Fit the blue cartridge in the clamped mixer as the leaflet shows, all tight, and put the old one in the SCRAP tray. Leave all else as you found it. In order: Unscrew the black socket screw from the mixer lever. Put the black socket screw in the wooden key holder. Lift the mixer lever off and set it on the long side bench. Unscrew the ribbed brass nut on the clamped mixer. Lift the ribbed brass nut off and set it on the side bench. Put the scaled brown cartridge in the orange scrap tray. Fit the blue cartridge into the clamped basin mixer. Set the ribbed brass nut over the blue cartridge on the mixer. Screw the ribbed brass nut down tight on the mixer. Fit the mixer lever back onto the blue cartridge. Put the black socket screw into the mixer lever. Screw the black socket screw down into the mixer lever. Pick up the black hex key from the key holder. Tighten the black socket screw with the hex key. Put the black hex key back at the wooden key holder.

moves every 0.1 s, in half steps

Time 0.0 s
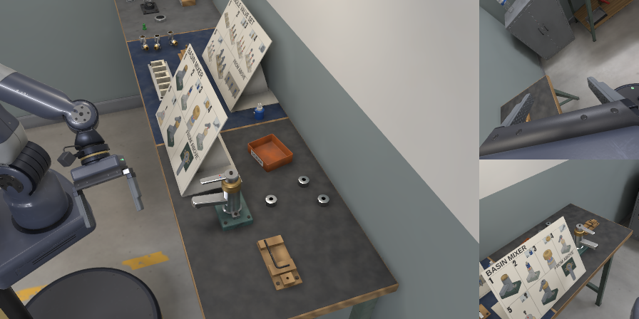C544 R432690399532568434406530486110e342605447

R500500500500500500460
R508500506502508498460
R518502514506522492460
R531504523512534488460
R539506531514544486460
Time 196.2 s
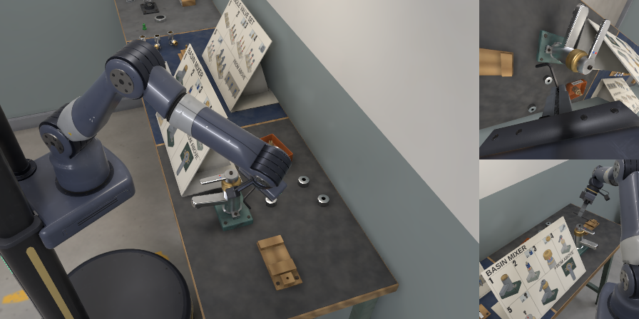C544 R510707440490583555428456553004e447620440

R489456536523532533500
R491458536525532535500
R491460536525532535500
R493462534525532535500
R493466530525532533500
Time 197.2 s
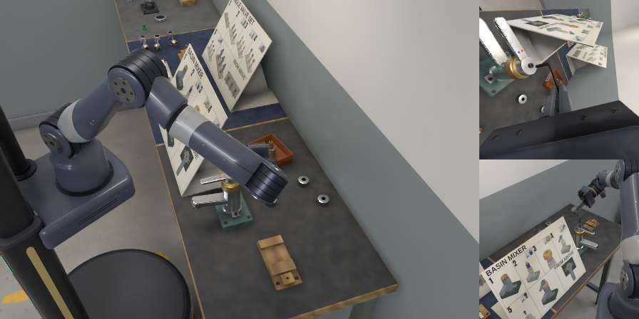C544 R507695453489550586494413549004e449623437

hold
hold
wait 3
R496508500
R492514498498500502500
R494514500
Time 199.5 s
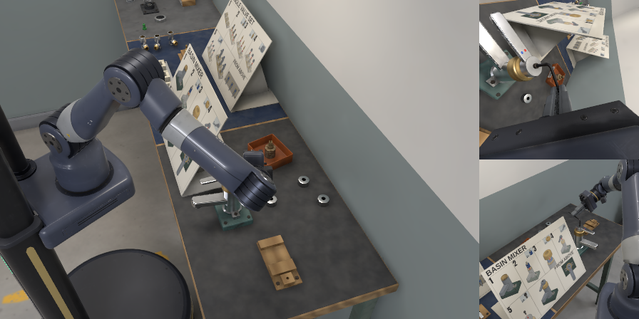C544 R507700452501550587502413550004e447622436

R497502480498538500500
R495502480498536500500
R494502482498536500500
R492502482498536500500
R489502480500536500500
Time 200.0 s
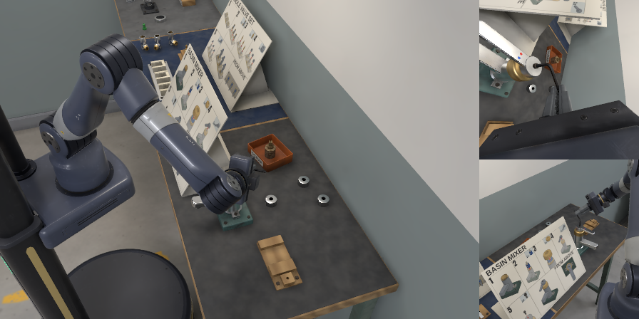C544 R507700448532550581518413546004e437614435

R490502482500536500500
R488502482498534502500
R486502482498534502500
R486502484498534502500
R484502484500532502500
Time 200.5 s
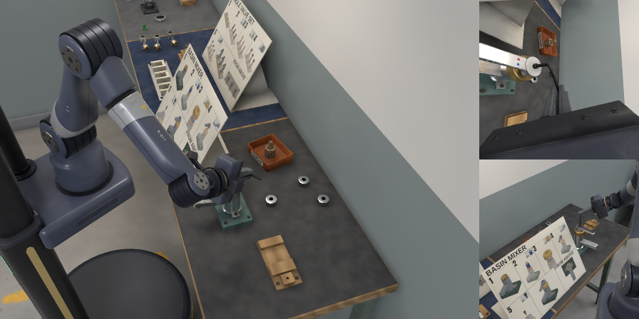C544 R505700444554549568531413539004e428607438

R484502486500532502500
R482502486500532504500
R482504488500530504500
R480504489500528504500
R480504491500530504500
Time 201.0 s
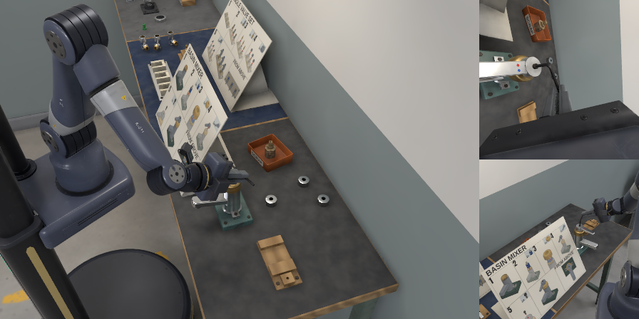C544 R503700441572549549540413528004e421602443

R478502491500528504500
R478502493500526504500
R478502495500526504500
R478502495502524504500
R478504497502522504500
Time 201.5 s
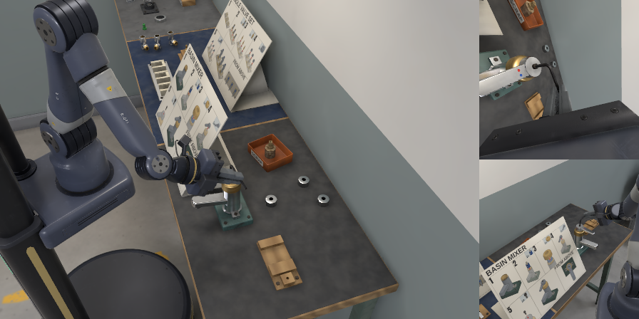C544 R500700439583549528547413516004e416599448

R476504497502522502500
R476504499502522504500
R476504499502520504500
R478504501502518504500
R478504501502516504500
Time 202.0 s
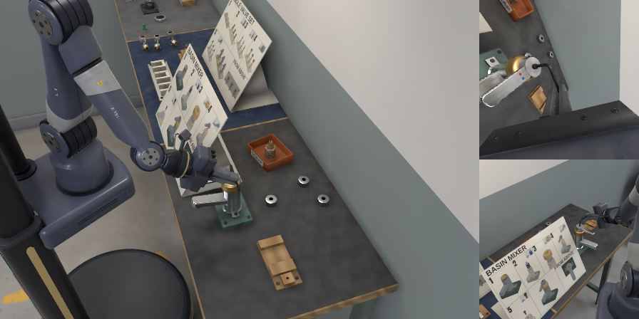C544 R498700438587549511548413507004e412597453

hold
hold
hold
R494504504502488504500
R502502504502474504500
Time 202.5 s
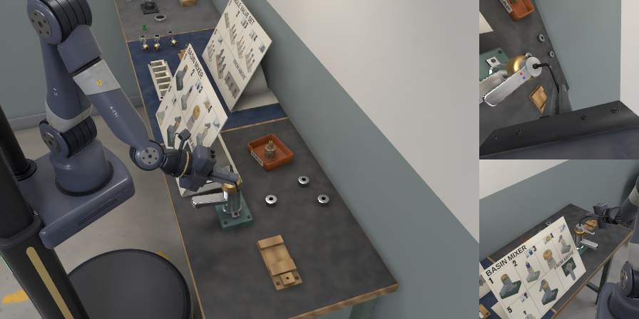C544 R497700438586550514549413508004e412597453

R504502504500472502500
R504498504500478500500
R502494502
R500488502498496502500
R500474502
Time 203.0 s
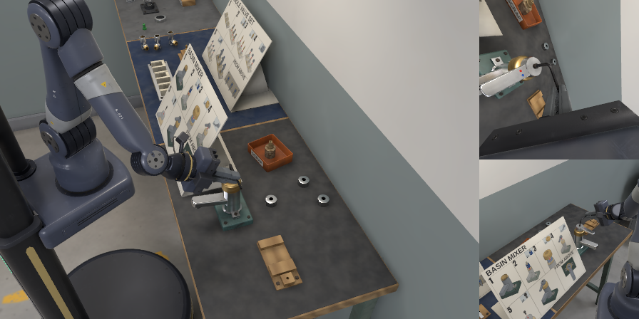C544 R498698439582551525548414514004e413598450

R502466500498498500500
R508476492490494498500
R516490484480486497500
R523508477464476495500
R525520473448468493500
